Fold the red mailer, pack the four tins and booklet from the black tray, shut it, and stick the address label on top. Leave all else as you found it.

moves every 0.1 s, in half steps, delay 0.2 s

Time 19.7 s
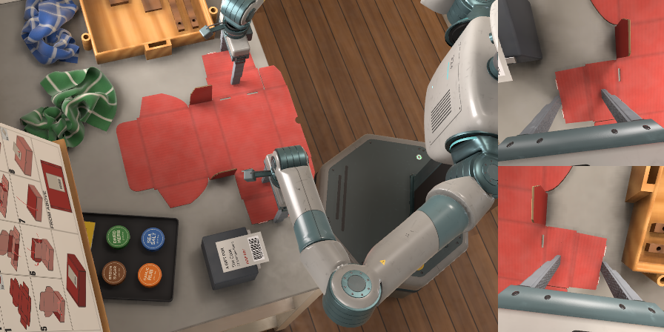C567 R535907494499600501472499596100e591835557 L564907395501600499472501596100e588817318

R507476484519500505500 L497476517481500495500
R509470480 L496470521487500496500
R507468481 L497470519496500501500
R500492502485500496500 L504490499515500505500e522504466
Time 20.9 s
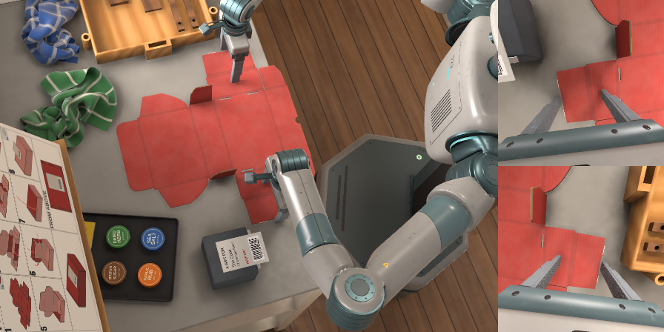C567 R535907494501600496472504596100e592837559 L564907395499600504472495596100e591818314

R511450472489498498500 L495448527511500504500
R510446478481500495500 L494446525517500507500
R512446474476500492500 L495446529524500508500
R513452467476500492500 L492452536523500506500
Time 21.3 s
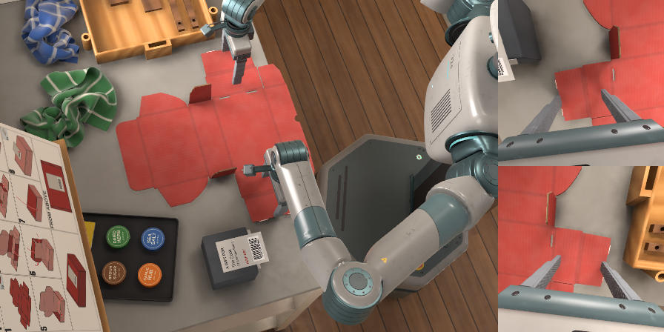C567 R536901490501600494472506596099e592834558 L563901398499600505472494596099e591816315

R512460461479500494500 L491460540521500504500
R513470459 L489470542515500504500e493492509
R512480465 L492480536
R504492497502500502500 L501492504498500500500
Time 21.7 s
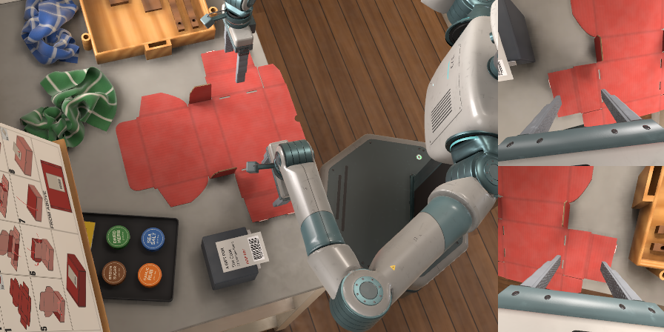C567 R537894485505598482473519594099e592834559 L561894403495598518472482594099e593815313

R492504536509500503500 L512502465489500498500
R483512568515500504500 L521510435485500496500
R487514577517500505500 L530512430483500495500
R527506564 L560506459
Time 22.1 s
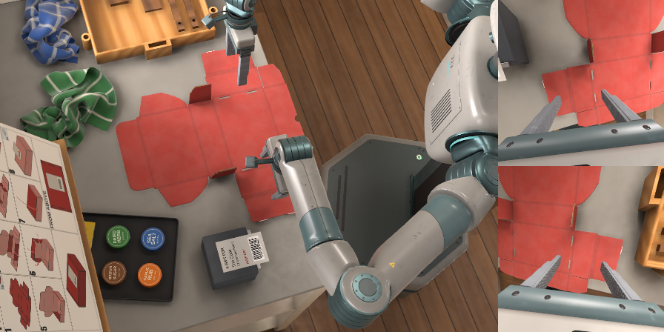C567 R537893485505598483473518595099e592833559 L561893403495599517472483595099e594814312

R575496548509500503500e538488556 L589498501489500498500e501482504
R613492529506500501500 L608492538
R623494509504500501500 L608494562494500499500
R614510478504500501500 L583510581495500497500
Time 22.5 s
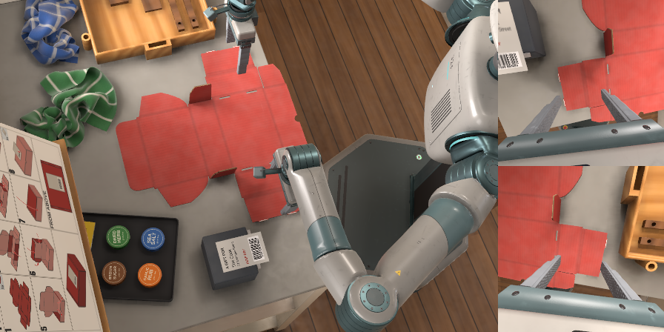C567 R542894495502599490472510596099e598831568 L571894397497599510472490595099e596813311

R597530449504500501500 L553530594495500497500
R568554435506500499500 L522554590495500497500e416512610
R544568440 L506570572e431526591
R525566459 L500568545
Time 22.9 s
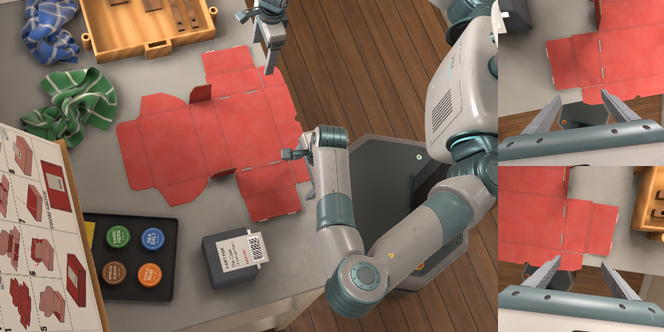C567 R560896492501600493472507596099e600832570 L583896410498600507472493596099e584811325

R514554477 L500554524
R506532489 L502532510
L503514504
hold
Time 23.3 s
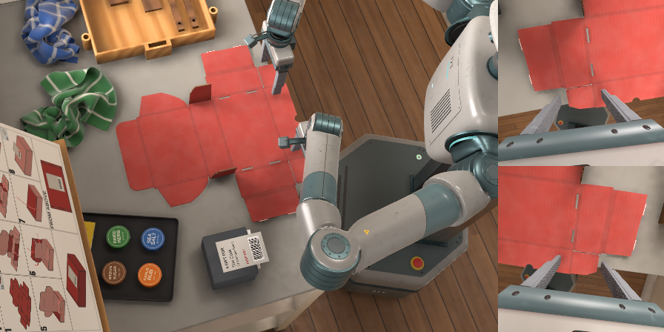C567 R563906485502600494472506596099e597838566 L583906417499600505472494596099e578816333

hold
R505500495 L499502516500500500500
R508500490502498502500 L497500531498500498500
R510500490509498503500 L498498533491500497500
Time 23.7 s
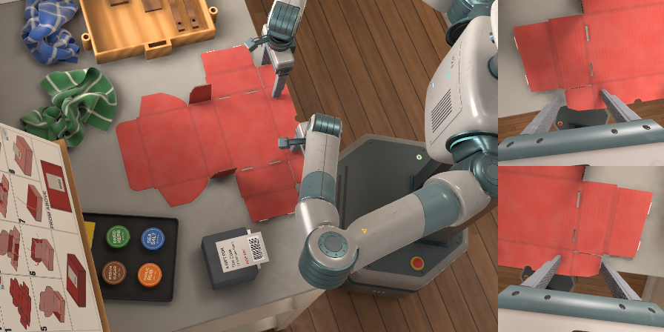C567 R564907485501600495472505596099e597838566 L583907418499600505472495596099e578816334

R507498493515500505500 L498498525485500496500
R505492493519500507500 L500492512481500495500
R506488489521500506500 L500488512481500493500
R506480487519500505500 L498480514483500495500
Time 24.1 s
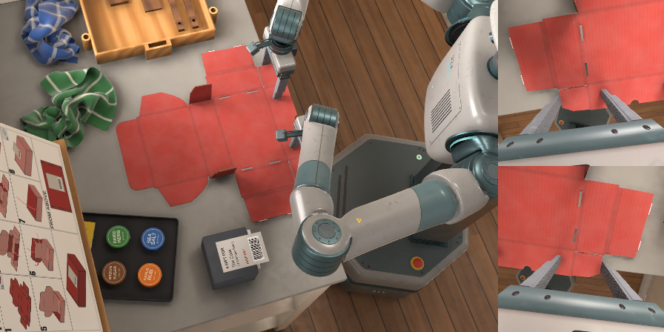C567 R564907484499600501472499596100e594836562 L583907421501600498472502596100e574814343

R506476487513500504500 L498476514487500496500
R502488502496500499500 L502488500504500501500
R499504516479498494500 L505504483521500506500e526514428
R499518516468500491500 L507518483530500509500e533528407
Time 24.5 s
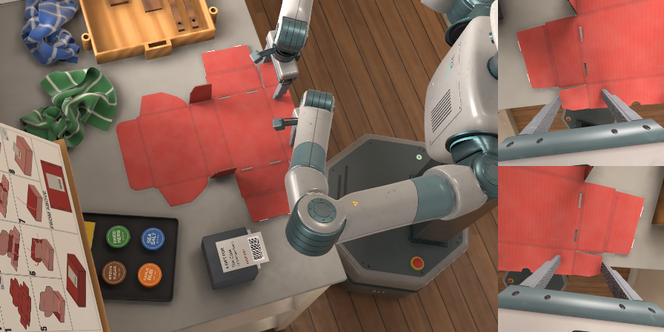C567 R564904484496599512472487595101e591832557 L583905422504599487472513595101e572811350

R499518508470500491500 L505518491528500509500
R503510493 L501510508519500507500
R505500483 L497500517
R507488481500500500500 L495488519502500500500
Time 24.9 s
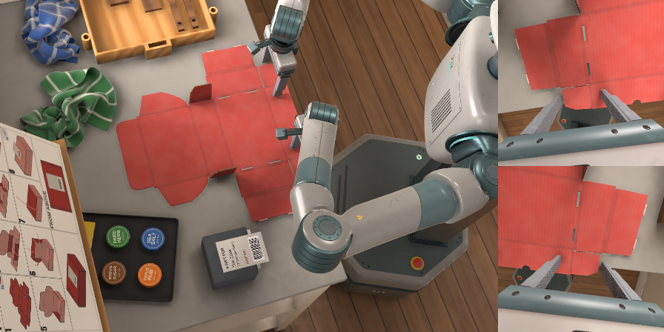C567 R564907485501600498472502596099e597837566 L583907420500600502472498596099e576815338

R507476483504500501500 L495476517496500499500
R508462478498500500500 L494460521502500500500
R511454472489500498500 L493452528511500504500
R512450463477500494500e509490515 L490448536524500508500
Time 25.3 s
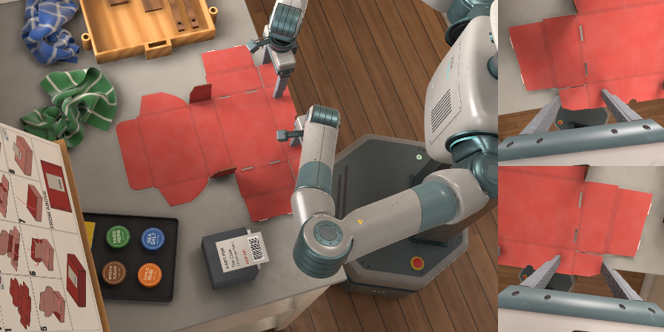C567 R564905484501600498472502596102e595835564 L583905421500600502472498596102e575813340

R515450457466498492508 L489448542532500511508
R516458453459498489500 L488454547541500513500
R513466459459500489490 L489464542541500511490
R511472468466500490489 L490470534534500510488e526518449
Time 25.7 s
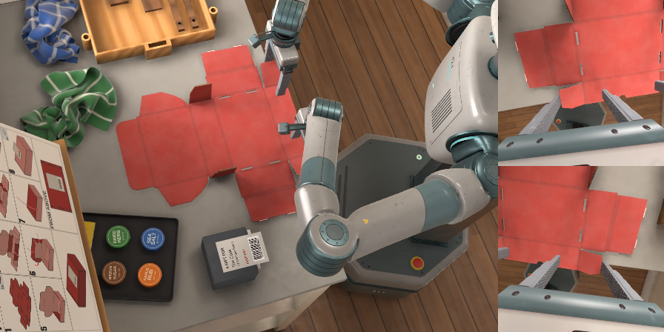C567 R566897479503599488472512595101e597834566 L581897426496599512472488595101e578811335

R513480467470500491479 L492480534530500509477e518520464
R515494467472500493500 L493494532528500507500e515528467
R513506467476500492483 L494508534525500506483
R512520465481500493500 L492520534519500505500
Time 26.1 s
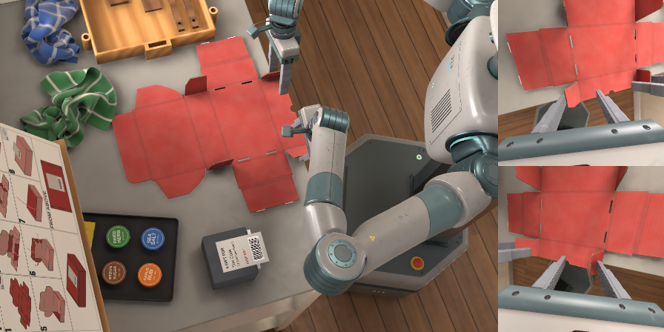C567 R568893473509595469473532591070e600838570 L580893432491595530473469591070e582814328

R512530463487500496489 L492530536513500504489
R512536465 L492534536
R511536468496500501496 L492536534504500501496
R508538478 L494538523
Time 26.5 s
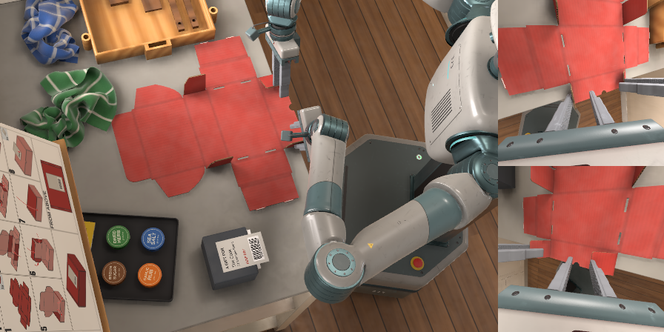C567 R569896468512591460474542587042e600844570 L578896437489591539474459587042e581820328

R506528487500500500500 L498530513500500500500
R505484493509500503500 L499484508492500499500e488474524
R501434494517500505503 L497436507483500497503e487430543
R483410505526500508500 L486412488475500494500e495406539
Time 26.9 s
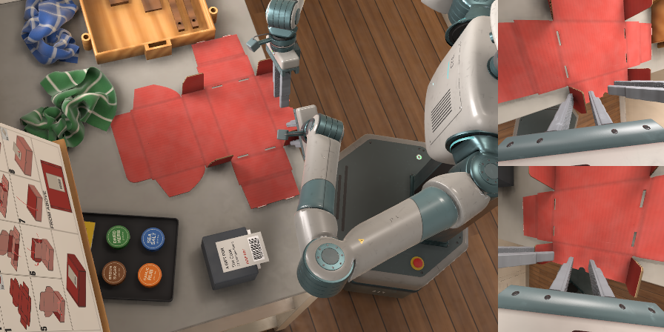C567 R570902464512591460474542587038e599847568 L577902441489591539474459587039e578823331

R459416519530500509513 L475416462470500493513e506414521
R425448537530500509500 L459444428472500491500e520444486
R401474552526500508518 L446470402474500492518e528472463
R390496568523500506500 L447494381476500492500e535496443
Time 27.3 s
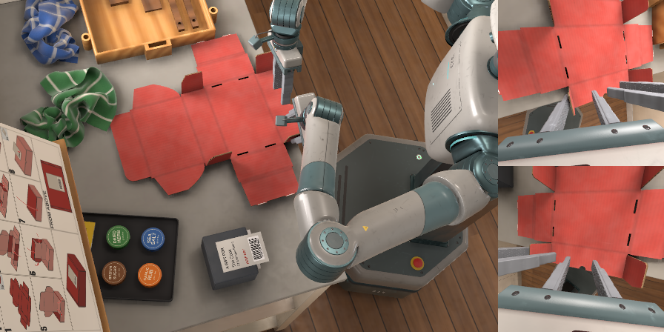C567 R567890466508596472473529592054e593834561 L574890438492596528473471592055e578810335

R392508580519500507514 L455506372479500494513e539508434
R403518594517500507500 L473518367481500495500e546518425
R415526604516500507507 L487526366485500496507e552522424
R426536610515502505500 L496534369485500496500e554524424
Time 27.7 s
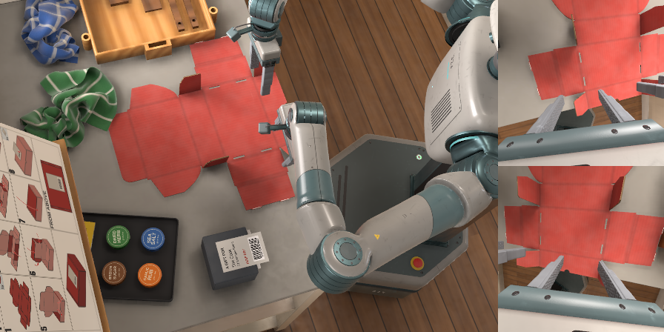C567 R549889476505599484472517594086e592830558 L566889419496599516472484595086e585810325

R435546605513500506506 L502544380487500496506
R455564579511500504500 L503562410489500498500
R474580549509500505500 L505578446491500497500
R490576522505500503500 L502576477
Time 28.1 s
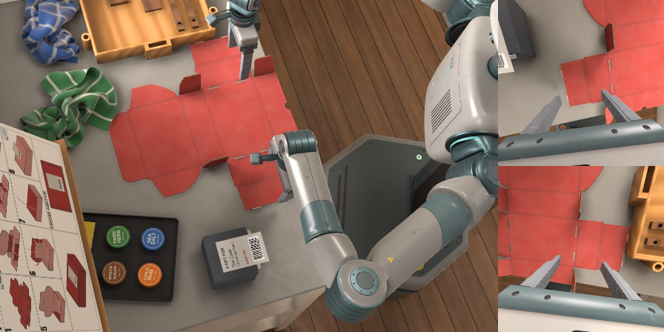C567 R537895493503600492472509595099e593832561 L565895399498600509472491595099e594814313

R497560509 L501560494
R500534502 L500534502
L502514502500500502500
hold
